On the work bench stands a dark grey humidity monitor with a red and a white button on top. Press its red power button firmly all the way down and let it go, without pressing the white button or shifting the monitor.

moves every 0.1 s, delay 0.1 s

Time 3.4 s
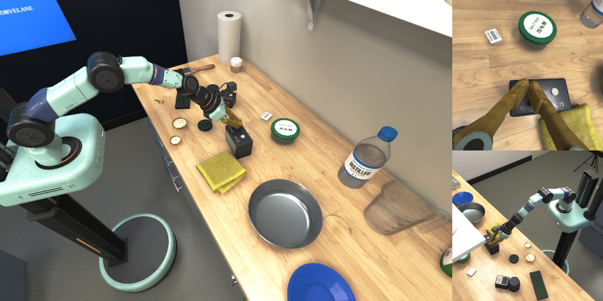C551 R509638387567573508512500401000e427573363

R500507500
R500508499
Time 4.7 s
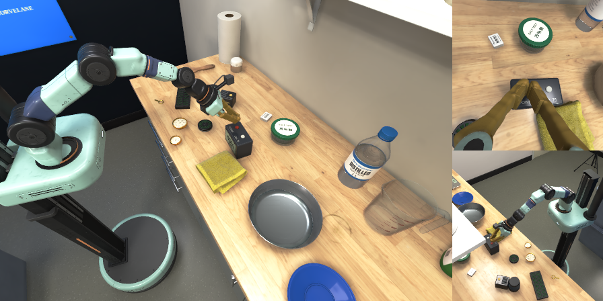C551 R506630386568573508512500401000e424565362

R464479496500501500540
R471487496500500500540
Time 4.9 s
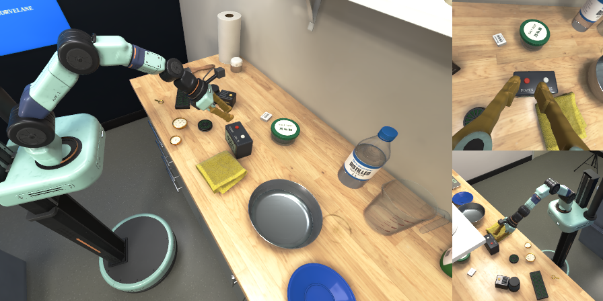C551 R498624386568573508512500401040e418557360

R483494497500500501540
R494499499500500501532
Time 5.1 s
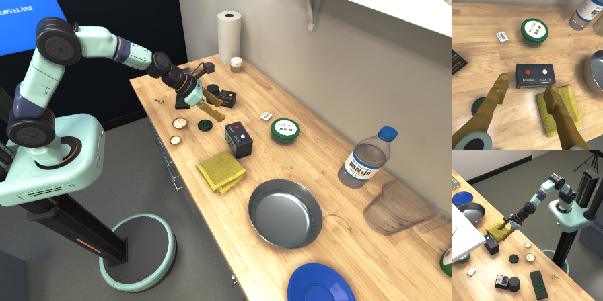C551 R492620385568573508512500401068e413553359

hold
hold
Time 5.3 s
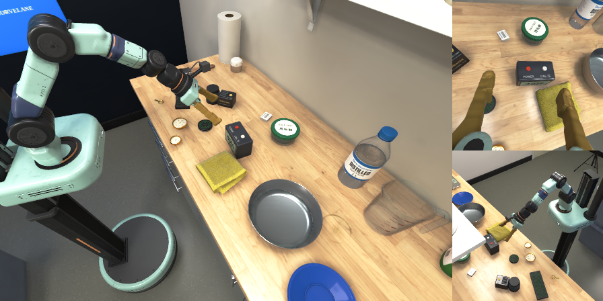C551 R490620385568573508512500401100e411552358

hold
hold
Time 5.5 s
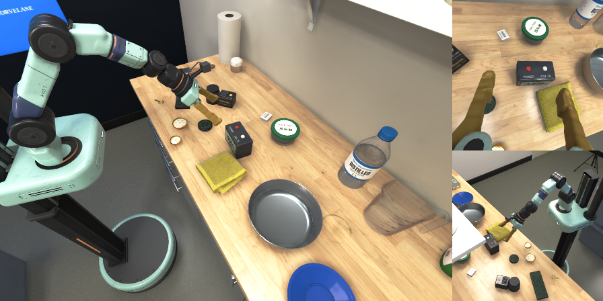C551 R490620385568573508512500401100e411552359

hold
hold
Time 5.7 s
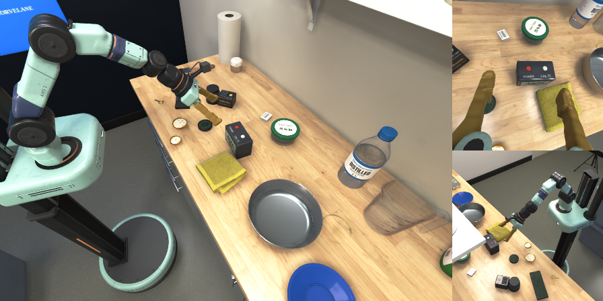C551 R490620385568573508512500401100e411552359

hold
hold
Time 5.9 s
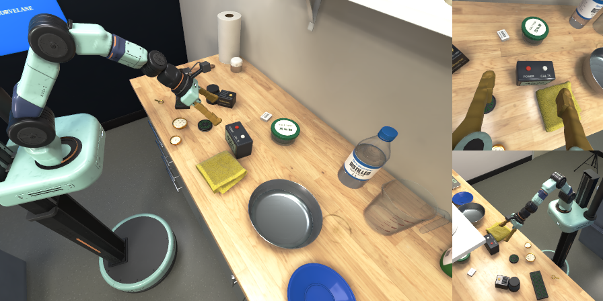C551 R490620385568573508512500401100e411552359

hold
hold
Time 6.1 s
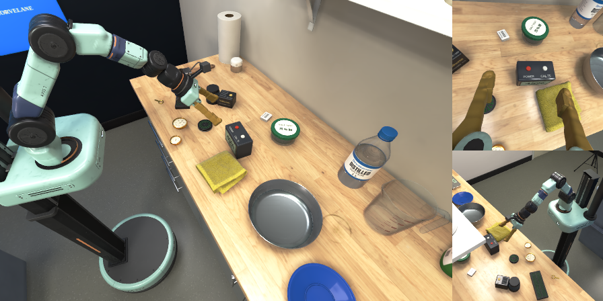C551 R490620385568573508512500401100e411552359

hold
hold
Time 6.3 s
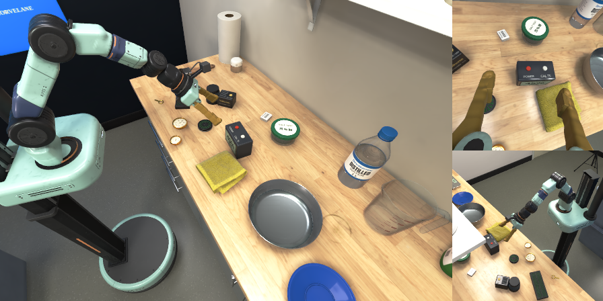C551 R490620385568573508512500401100e411552359

done
